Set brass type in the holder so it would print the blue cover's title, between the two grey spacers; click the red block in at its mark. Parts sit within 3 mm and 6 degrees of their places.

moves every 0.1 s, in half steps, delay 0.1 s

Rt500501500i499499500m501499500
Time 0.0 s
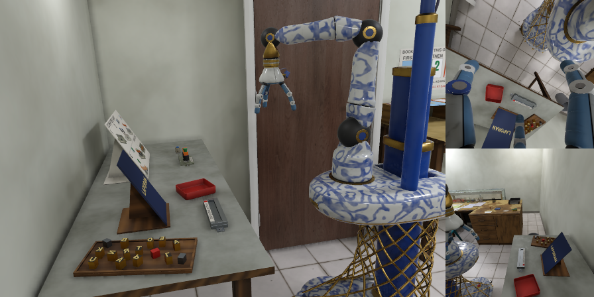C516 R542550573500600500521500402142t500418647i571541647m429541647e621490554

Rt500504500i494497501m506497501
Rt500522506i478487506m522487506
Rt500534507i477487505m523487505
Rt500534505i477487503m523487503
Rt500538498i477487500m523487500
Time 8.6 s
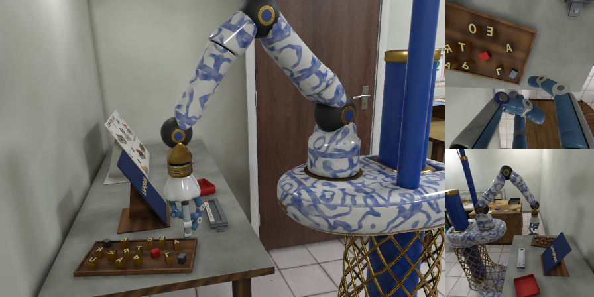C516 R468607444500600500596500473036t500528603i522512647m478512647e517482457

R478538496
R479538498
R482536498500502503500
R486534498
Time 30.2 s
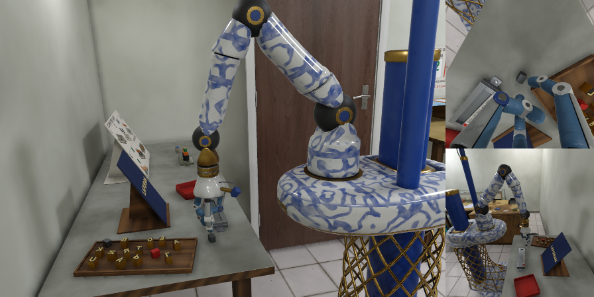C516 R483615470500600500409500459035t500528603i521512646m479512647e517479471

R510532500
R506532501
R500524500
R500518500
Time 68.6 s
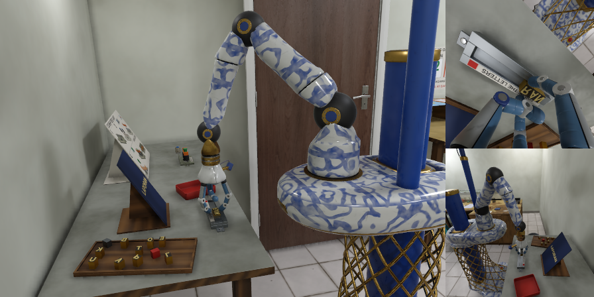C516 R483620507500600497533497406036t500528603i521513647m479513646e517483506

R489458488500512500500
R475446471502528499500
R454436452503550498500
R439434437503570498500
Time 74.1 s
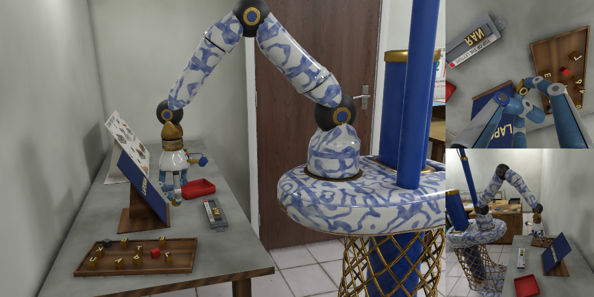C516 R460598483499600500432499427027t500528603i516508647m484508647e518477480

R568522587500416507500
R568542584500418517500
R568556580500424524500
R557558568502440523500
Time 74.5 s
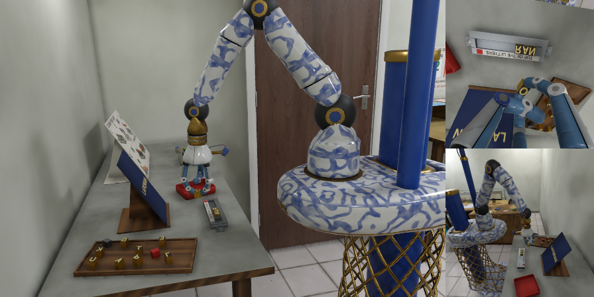C516 R474602501493600499487498401026t500528603i516508647m484508647e525473495

R543552551503458518500
R523540526501476509500
R508530509501490504500
R503516500
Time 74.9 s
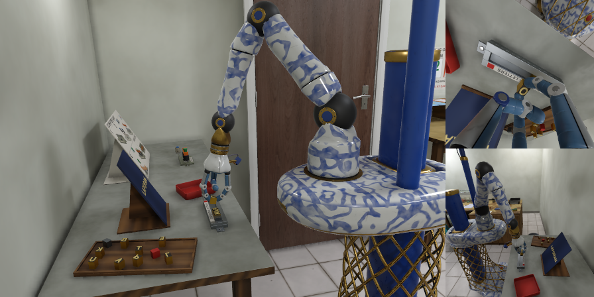C516 R483613512481598495520499402027t500528603i516508647m484508647e528477512

hold
hold
hold
R499508496499498498500
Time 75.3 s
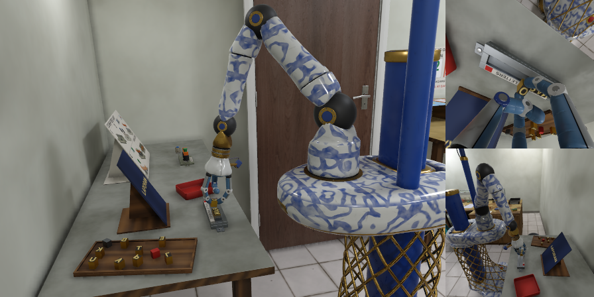C516 R483615512480598496521500402027t500528603i516508647m484508647e527479513

R500516493497498500500
R500516493
R502510496
R502506496
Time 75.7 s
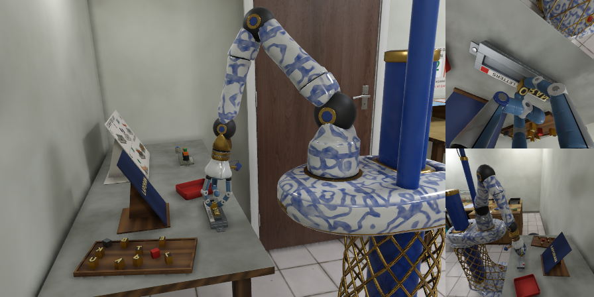C516 R483617511480598494522499402027t500528603i516508647m484508647e525480514

R503504498
R504502499
R506500498
R502500499501500492500
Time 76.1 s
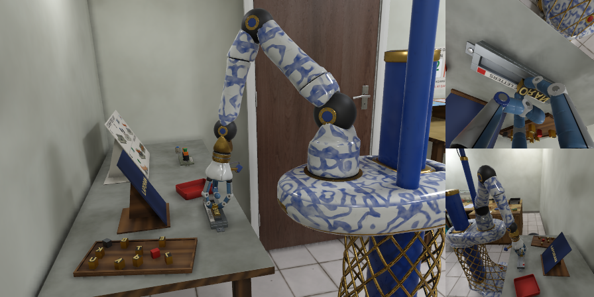C516 R484619511480598494522499402027t500528603i516508647m484508647e524481514

R497502500503498483500
R494504499503500481500
R494506499503500481500e469508466
R494504499503500483500
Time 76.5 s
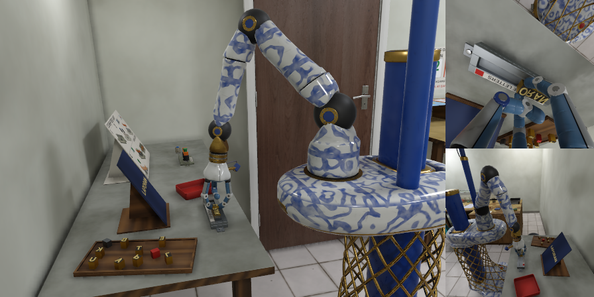C516 R484619510489599495522498402027t500528603i516508647m484508647e521482510

R494504499504500488500
hold
hold
R499498498502500499500
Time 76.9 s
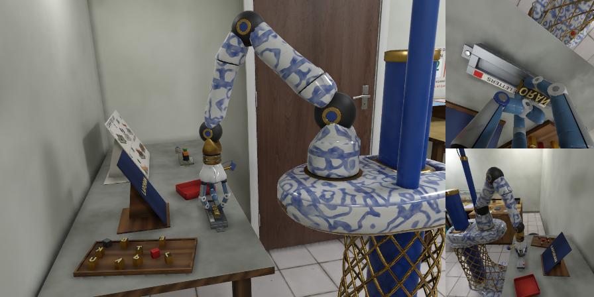C516 R483620510498600497522498402027t500528603i516508647m484508647e517483506

hold
hold
Ri506503500m494503500
Ri510506500m490506500
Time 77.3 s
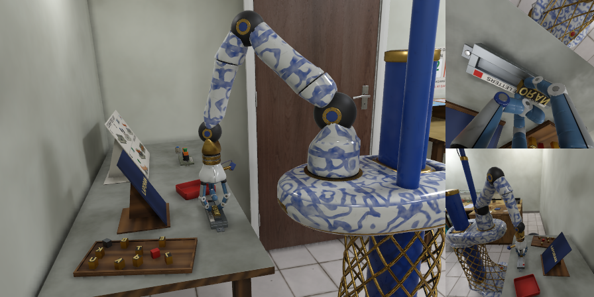C516 R483620510499600498521498402027t500528603i516508647m484508647e516483505

Ri511506499m489506499
Ri507505500m493504500
Ri500501500m500501500
Ri496499501m504499501
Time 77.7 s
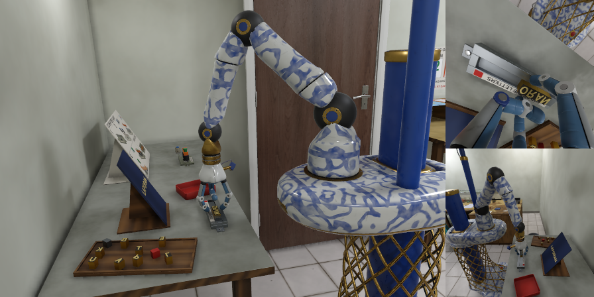C516 R483620510498600498522498402042t500528603i526514646m474513646e516483505

Rm504499500
Rm503499500
Ri498499500
hold
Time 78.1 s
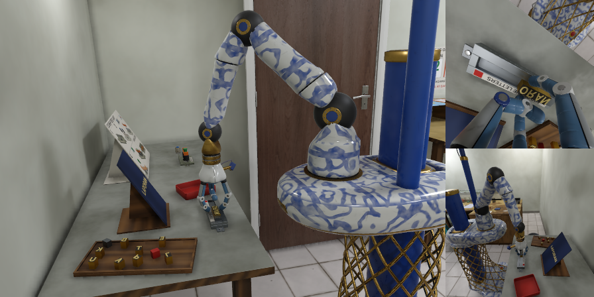C516 R483620510498600498521498402036t500528603i522512647m478512647e516483505

hold
R500490500
R499478498
R491460487500496500500
R481448469500490500500
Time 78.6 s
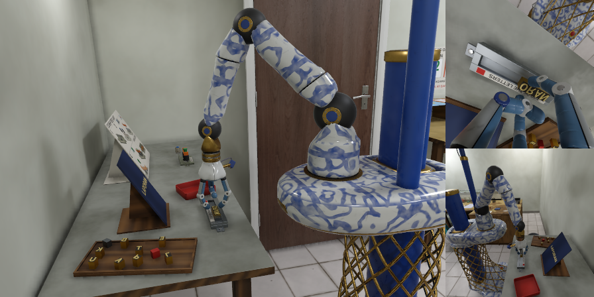C516 R483617510498600498522498402036t500528603i521512647m479512647e518482504

R462436446502482499500
R447434425502474499500
R437438410503468498500
R434446405503466498500
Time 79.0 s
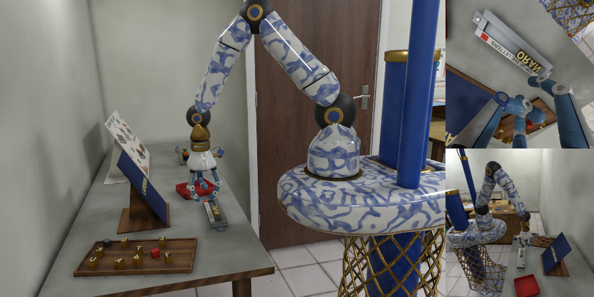C516 R474604497499600499536499407036t500528603i521512647m479512647e522476497

R431458402502462499500
R430470400499460498500
R428484397499458498500
R427498395500460500500
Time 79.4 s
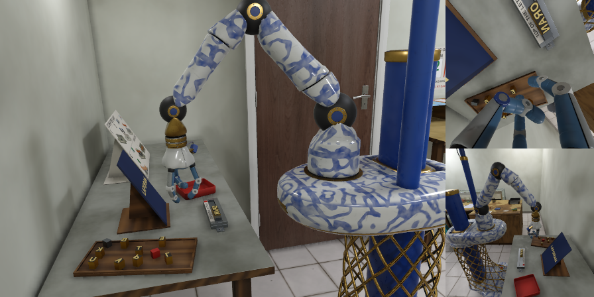C516 R458595474501600500563500422036t500528603i521512647m479512647e517478486

R430514395498460501500
R432530399498462501500
R433548403500466503500
R437560410500470503500
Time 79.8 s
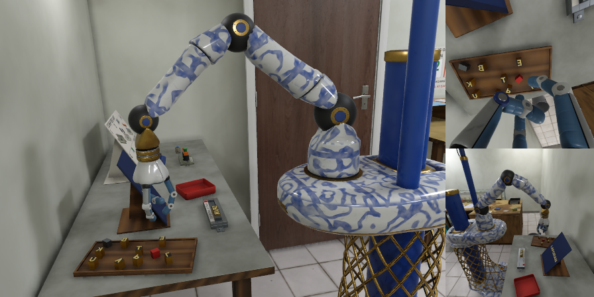C516 R445599455501600500580499440036t500528603i521512647m479512647e508487480

R450560425500476503500
R462554446500482503500
R479542470
R493530490
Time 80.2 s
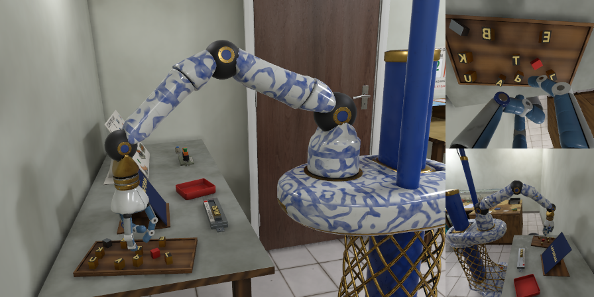C516 R436611441501600501588499453036t500528603i521512647m479512647e497503471

R500516500
R501506502498500501500
hold
hold
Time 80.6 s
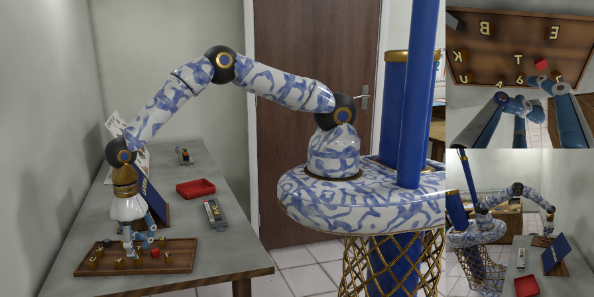C516 R435614441500600500589500453036t500528603i521512647m479512647e496506470

R491508508
R486518515
R489524512
R496524505
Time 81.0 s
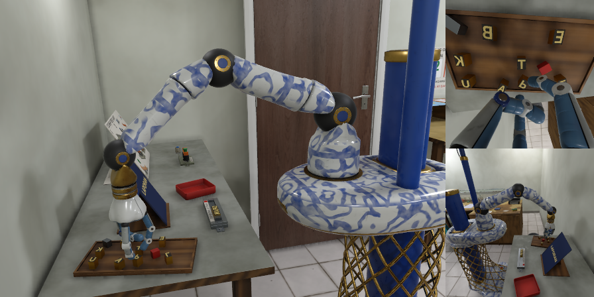C516 R434616443500600500588500453036t500528603i521512647m479512647e495508471

R500520500
R500516500
R500512500
R500506500
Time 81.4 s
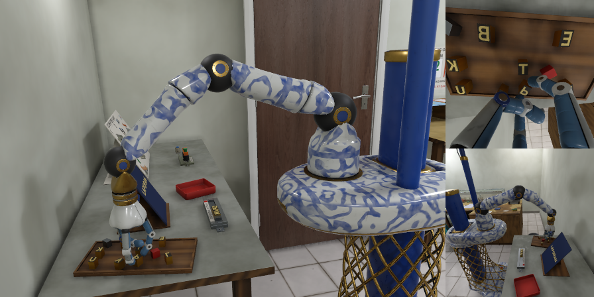C516 R433620443500600500588500453036t500528603i521512647m479512647e494511471

hold
hold
Ri494496500m507496500
hold
hold
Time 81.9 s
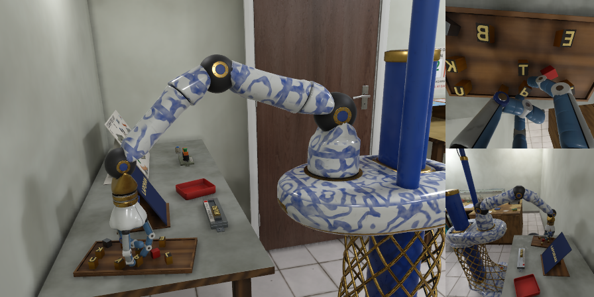C516 R433621443500600500588500453032t500528603i519511647m481511647e493512471

Ri496498499
Ri494498498m504498499
Ri492498497m506498498
Ri490498496m508498497
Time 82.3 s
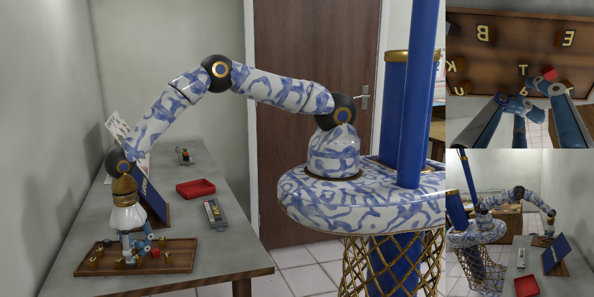C516 R433621443500600500588500453028t500528603i517509647m483509647e493511471

Ri489499496m509498496
Ri488499496m511499496
Ri488500495m512499495
hold
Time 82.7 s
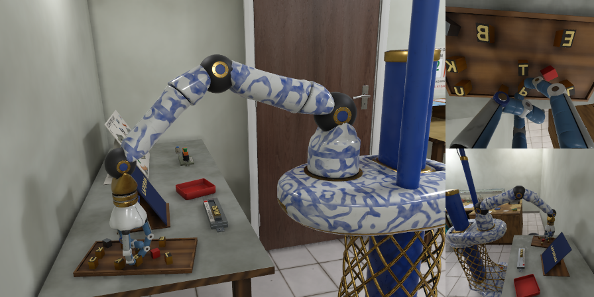C516 R433621443500600500588500453027t500528603i516508647m483508647e493511471

hold
R500488500
R501474502
R508454511500504500500
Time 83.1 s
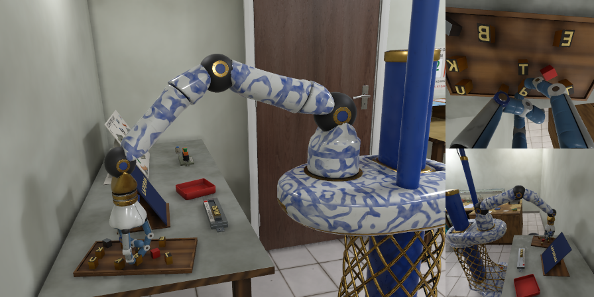C516 R433619443500600500588500453027t500528603i516509647m484508647e494511471

R517438525500510500500
R535426554500518500500
R553424580500524500500
R564432599499530498500
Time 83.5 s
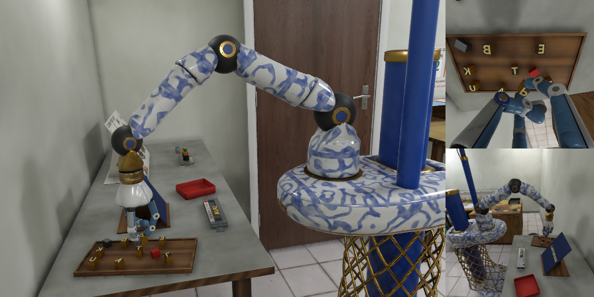C516 R438607450499600500584501446027t500528603i516509647m483509647e499500475

R569442606500536497500
R572456611500540497500
R574470614500540497500
R576486616500540497500
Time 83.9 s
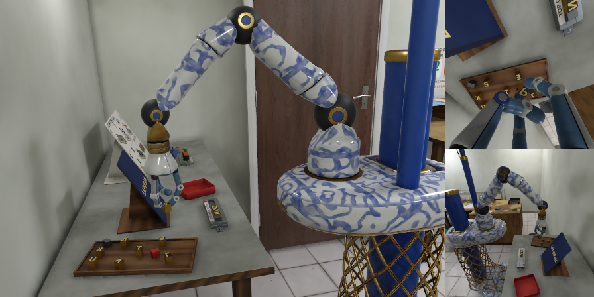C516 R455595475499600500565501424027t500528603i516509647m484509647e515479488

R574500614500540500500e550464533
R576518613496540505500e545472537
R574532609495538511500
R572548606494534516500
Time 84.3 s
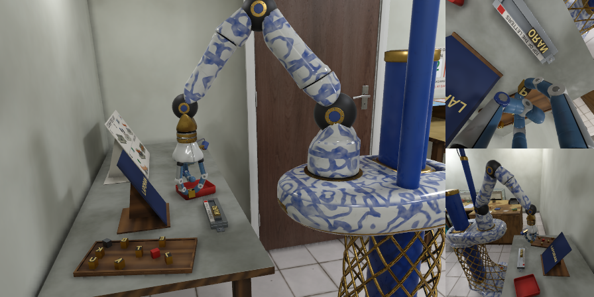C516 R468597495496600498544500410027t500528603i516509647m484509647e523474494

R569560598492530520500
R558560579494524516500
R541554559497518509500
R521542530498510504500
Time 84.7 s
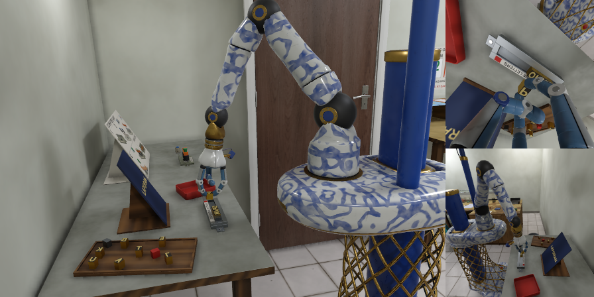C516 R481609514483599496525500403027t500528603i516509647m484508647e528475508

R508532511
R501516502
hold
hold
